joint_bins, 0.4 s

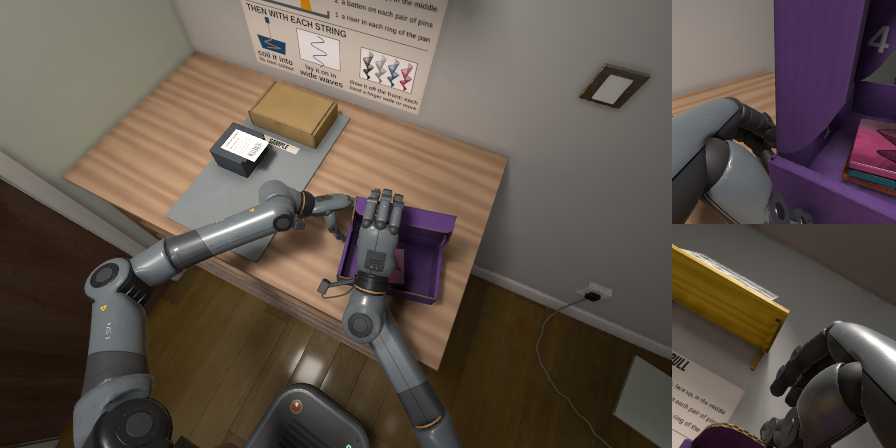R joints 42 15 -47 95 -73 -42 97, 614 116 1118, 94 33 -13, 12 4 99, 22, tips 16 24 125, 25 63 124, 6 63 124, -14 63 121. L joints 37 68 -37 102 100 -37 13, 634 181 894, -3 -60 -80, -93 32 -20, 54, tips 16 -12 124, 27 -82 125, 6 -83 125, -16 -83 121. Torso joints 562. Base. Camera 321 5 1636, 36 27 -89, 55 -84 -3

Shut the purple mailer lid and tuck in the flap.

127 128 127 128 126 128 130 69 128 131 128 128 128 128 128 128 128 128 128 128 128 128 128 128 128 128 128 145 128 128 128 128 128 128 128 128 128 128 128 128 128 128 128 128
